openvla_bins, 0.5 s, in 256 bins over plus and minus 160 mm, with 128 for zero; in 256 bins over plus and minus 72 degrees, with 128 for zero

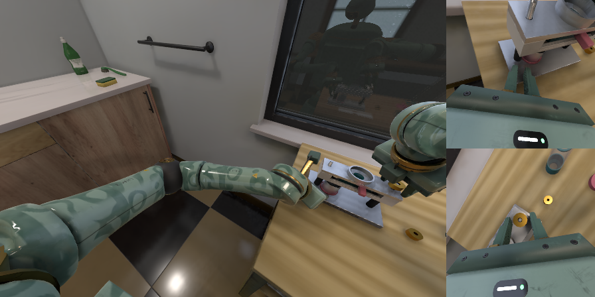R 432 89 370, 48 58 66, 22 64 -73, 38. L 283 125 470, 71 22 67, 46 58 -67, 14. Base. Camera 437, 0 -75 -67

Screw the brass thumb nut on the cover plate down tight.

130 127 128 121 104 154 88 128 128 128 128 128 128 32 128 128 128
